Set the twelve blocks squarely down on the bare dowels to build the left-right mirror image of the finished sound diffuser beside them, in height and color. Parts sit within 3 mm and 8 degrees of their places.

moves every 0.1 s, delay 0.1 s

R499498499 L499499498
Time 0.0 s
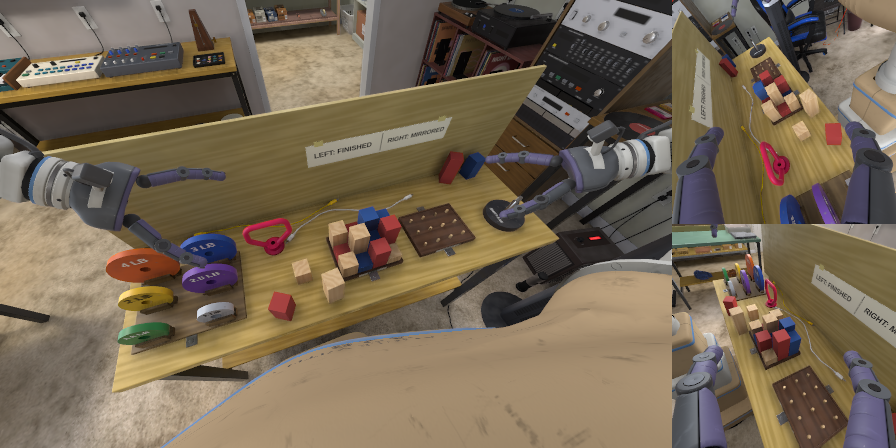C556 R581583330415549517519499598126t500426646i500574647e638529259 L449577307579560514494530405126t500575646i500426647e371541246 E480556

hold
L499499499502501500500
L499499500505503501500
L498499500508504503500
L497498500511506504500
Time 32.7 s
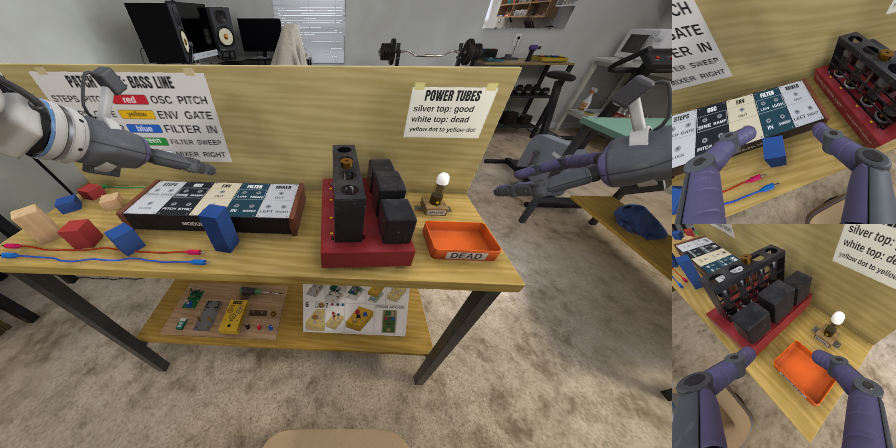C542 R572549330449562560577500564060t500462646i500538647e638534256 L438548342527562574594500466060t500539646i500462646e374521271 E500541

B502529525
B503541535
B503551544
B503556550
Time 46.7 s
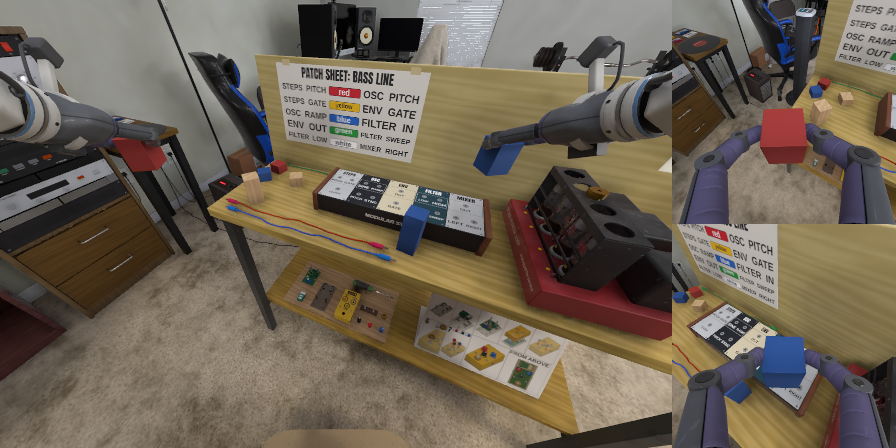C542 R573540347487555583599500516037t500473646i500527646e627512265 L415541349491554584599499511037t500527645i500473646e378501260 E500541

hold
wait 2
R501499499
hold
hold
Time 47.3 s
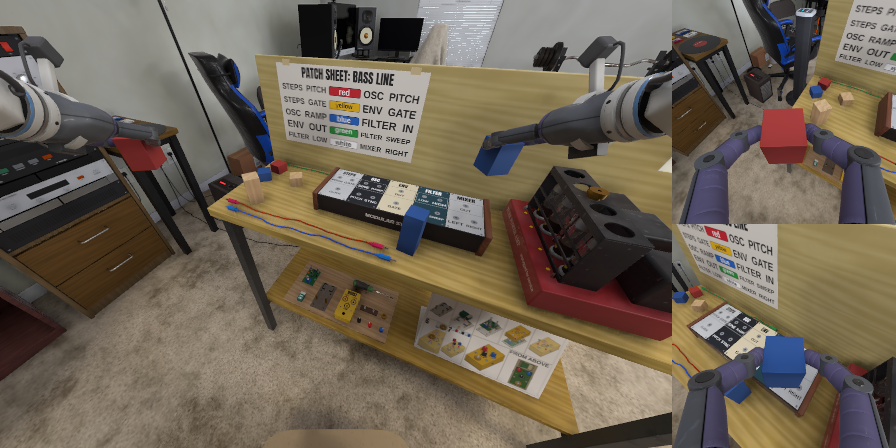C542 R573540347487555583599500516037t500473646i500527646e627512265 L415540349491554584599499511037t500527645i500473646e378501260 E500541

hold
B500499500
B498495499
L501499498 B496488497
B495482495
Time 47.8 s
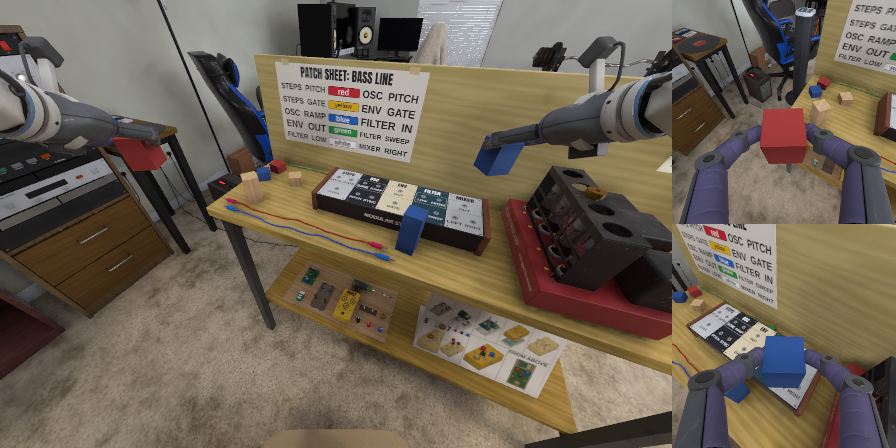C542 R573540347487555583599500516037t500473646i500527646e627512265 L415541348491554583599499511037t500527645i500473646e378501260 E500541

B493476493
B491471492
L501498499 B489465491
B488459489
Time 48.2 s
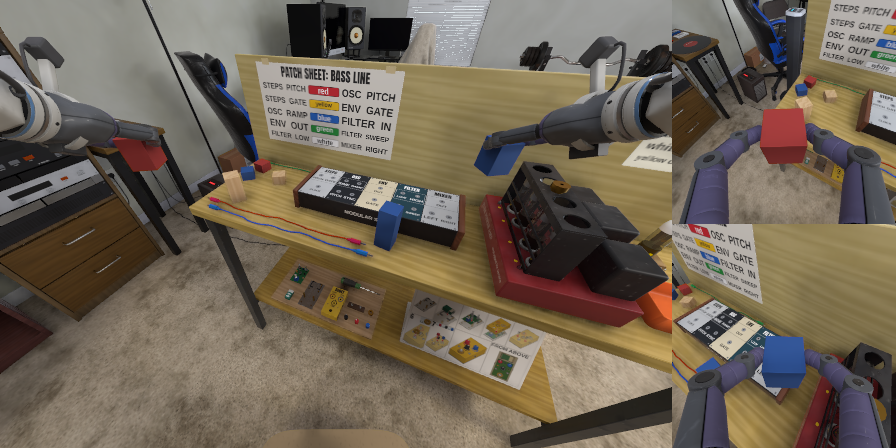C542 R573540347487555583599500516037t500473646i500527646e626512265 L416541348491554584599499511037t500527645i500473646e377501260 E500541

B487455488
B485452487
B483447485
B483444485
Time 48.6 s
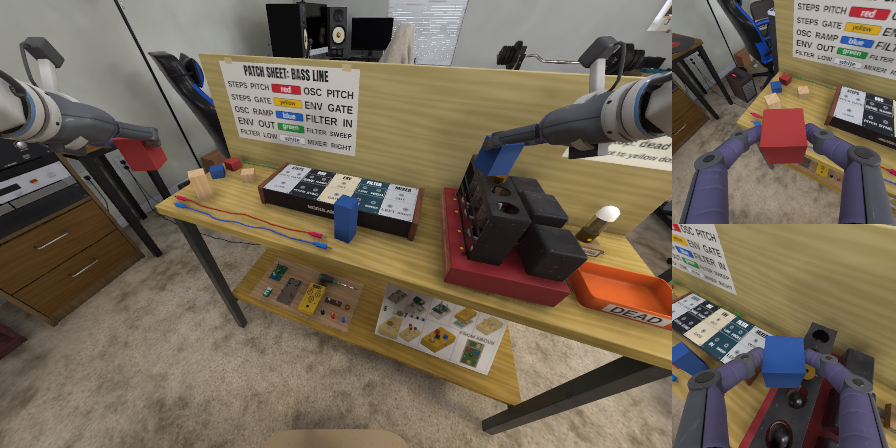C542 R573540347487555583599500516037t500473646i500527646e624512266 L415541348491554583599499511037t500527645i500473646e376501260 E500541

B482441484
B481439483
B479435482
B479435483
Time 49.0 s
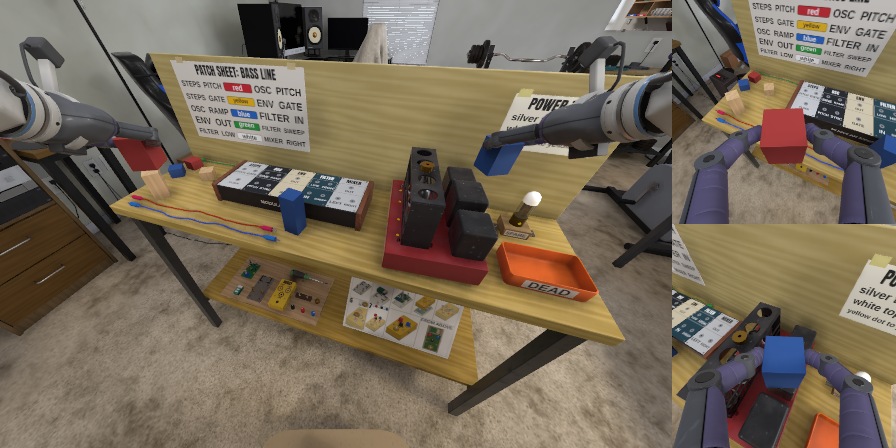C542 R573540347487555583599500516037t500473646i500527646e624512266 L415541348491554583599499511037t500527645i500473646e375501260 E500541

B480434482
B480434482
B480436483
B480436483
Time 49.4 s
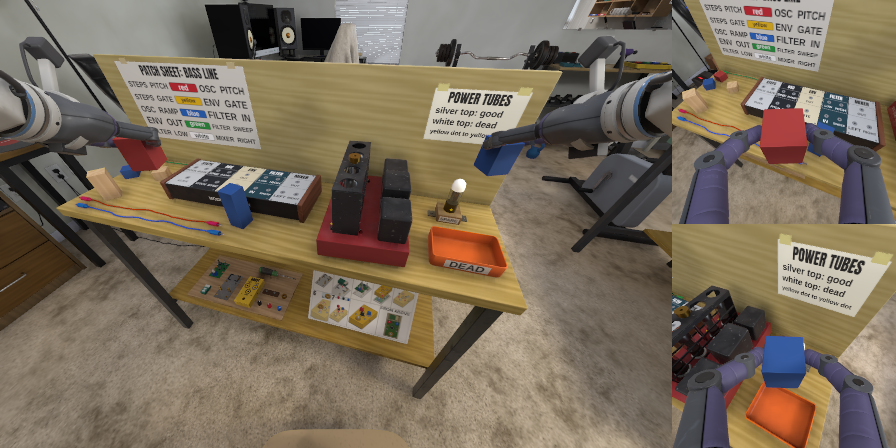C542 R573540347487555583599500516037t500473646i500527646e627512265 L415540349491554584599500511037t500527645i500473646e378501260 E500541

B480437483
B481439483
B482441484
B483445485
